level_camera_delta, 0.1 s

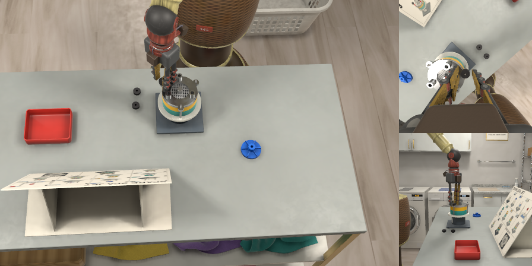R -41 1356 874, 0 100 0, -76 0 66, 35. Base. Camera 1522, 5 89 46, 100 -5 0

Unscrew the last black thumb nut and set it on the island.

R499501500500500500477
